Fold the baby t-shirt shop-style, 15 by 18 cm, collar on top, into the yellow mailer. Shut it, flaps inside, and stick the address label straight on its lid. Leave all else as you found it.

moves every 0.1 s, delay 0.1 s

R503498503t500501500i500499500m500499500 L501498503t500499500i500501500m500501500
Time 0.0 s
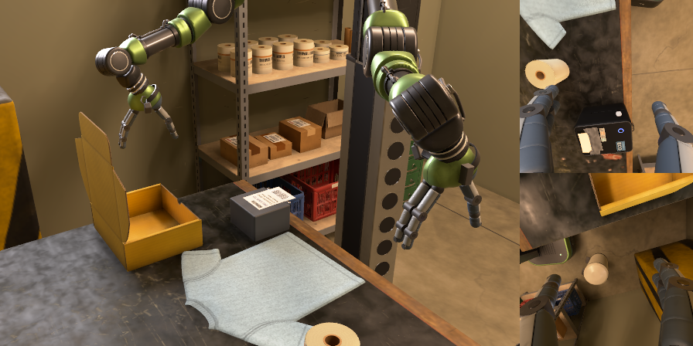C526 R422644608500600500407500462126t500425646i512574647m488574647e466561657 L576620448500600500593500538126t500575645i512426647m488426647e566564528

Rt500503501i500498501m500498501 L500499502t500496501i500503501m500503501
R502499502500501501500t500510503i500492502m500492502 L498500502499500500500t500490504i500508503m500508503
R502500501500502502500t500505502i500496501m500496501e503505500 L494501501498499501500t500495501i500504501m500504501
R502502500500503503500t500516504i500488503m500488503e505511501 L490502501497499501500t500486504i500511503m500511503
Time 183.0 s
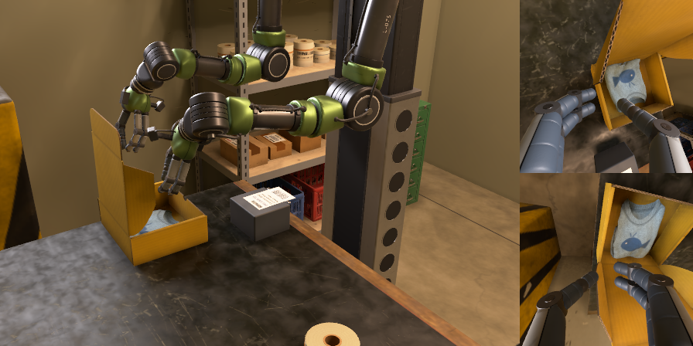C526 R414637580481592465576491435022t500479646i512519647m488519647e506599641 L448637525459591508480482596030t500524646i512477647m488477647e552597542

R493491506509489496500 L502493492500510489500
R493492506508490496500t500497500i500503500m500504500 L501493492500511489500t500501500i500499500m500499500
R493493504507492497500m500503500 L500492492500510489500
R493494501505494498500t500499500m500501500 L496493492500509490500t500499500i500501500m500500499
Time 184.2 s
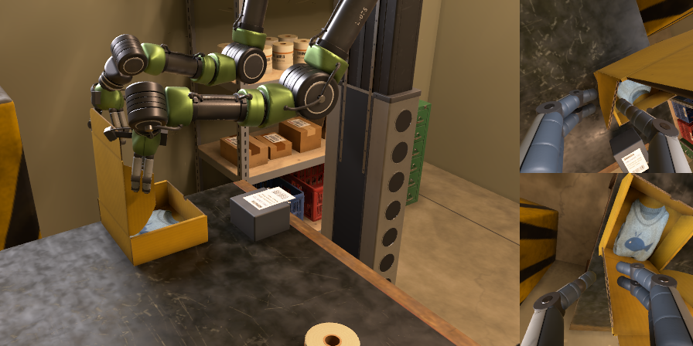C526 R403633572493597477585494448028t500477646i512522647m488522647e489596628 L435633519481597514495484599027t500522645i512479647m488478647e526585531

hold
hold
hold
Rt500504500i500495500m500496500 Lt500497500i500504500m500503500
Rt500505500i500494500m500495500 Lt500496500m500504500
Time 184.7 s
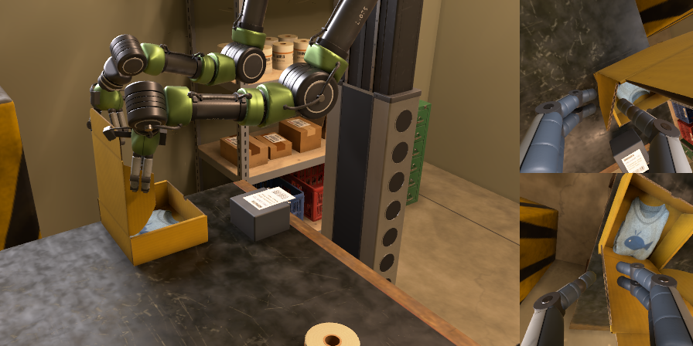C526 R403633571493597477585494448028t500477646i512522647m488522647e488596627 L435633519481597514495485599028t500523645i512478646m488479646e525585530

Rt500505500i500494500m500495500 L501499501i500504500m500504500
Rt500505500i500494500m500495500 Lt500496500i500505500m500504500
Rt500505500i500494500m500495500 Lt500496500m500504500
Rt500505500i500494500m500495500 Lt500496500i500505500m500504500
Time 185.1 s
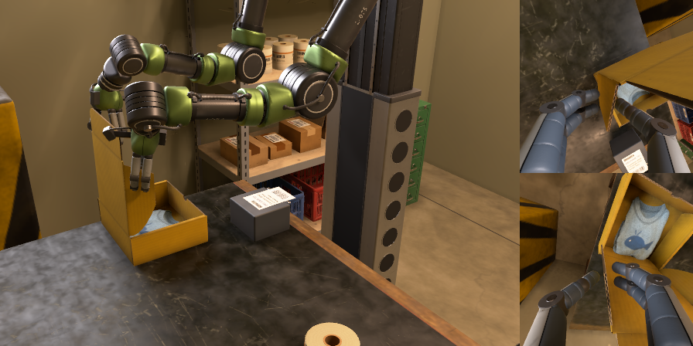C526 R402633571493597477585494448017t500482646i512516647m488517647e488596627 L435633519481597514495484599019t500519645i512483646m488483646e525585530

Rt500505500i500494500m500495500 Lt500496500i500505500m500504500
Rt500505500i500494500m500495500 Lt500496500i500505500m500504500
Rt500505500i500494500m500494500 Lt500496500i500505500m500504500
Rt500505500m500494500 Lt500496500i500505500m500504500
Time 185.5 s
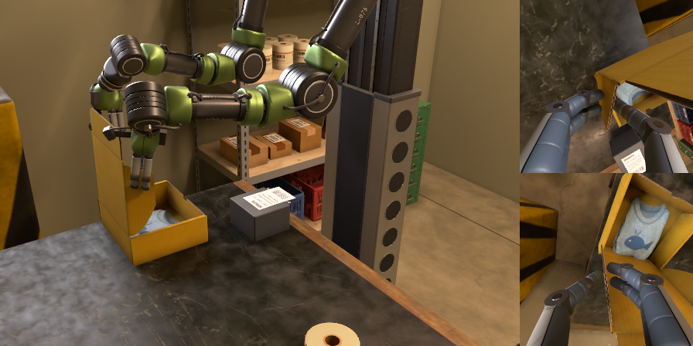C526 R403633571493597477585494448004t500488646i512509647m488511647e488596627 L435633519481597514495484599009t500514645i512488647m488487646e525585530

Rt500501499i500498499m500497499 Lt500496500i500502500m500504500
Rt500508496i500492496m500495497 Lt500496500i500500499m500504500
Rt500516491i500486493m500490494 Lt500496500m500505500
Rt500521488i500483491m500486492 Lt500498499i500504499m500502499
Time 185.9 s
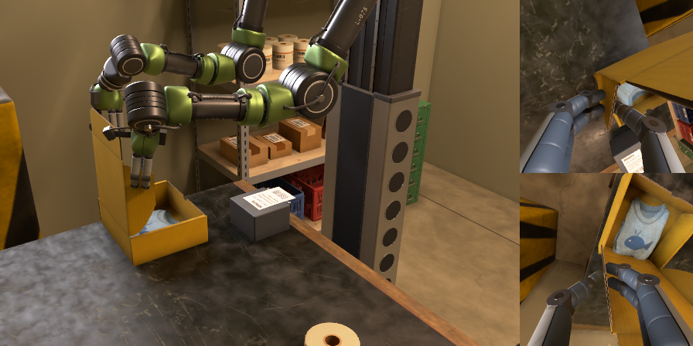C526 R403633571493597477585494448000t500491645i512506647m488507646e488596627 L435633519481597514495485599001t500510645i512490647m488492647e525585530

Rt500520489m500486493 Lt500491495i500510497m500508496
Rt500519490 Lt500483491i500515494m500514493
Rm500487494 Lt500481489i500516492m500515492
hold
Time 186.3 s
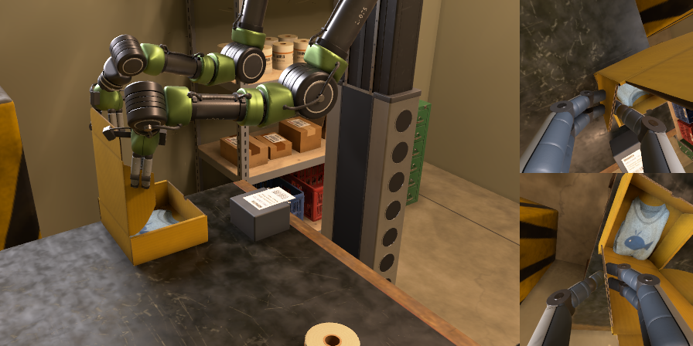C526 R402633571493597477585494448000t500492644i512506646m488506646e488596627 L435633519481597514495485599000t500508644i512492646m488493646e525585530

Lt500482490
Li500515493
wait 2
R501499500500501500500
R502499500499502500500 L501499501501498500500
R503499500499504500500 L502499502501496501500
R504499500499506500500 L502499504501493501500
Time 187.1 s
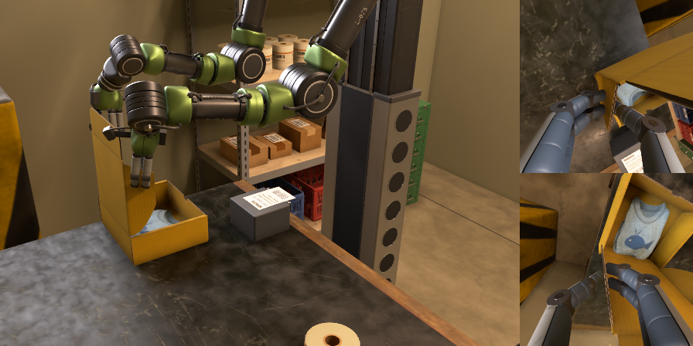C526 R402633571493597477585494447000t500492644i512506646m488506646e488596627 L435633519481597514494485599000t500508644i512493646m488493646e525585531

R505499500499508500500 L502500505501491501500
R506500499498511500500 L502500506501488502500
R507500499497513500500 L502500507502486502500
R507500498497515500500 L503500508502484503500
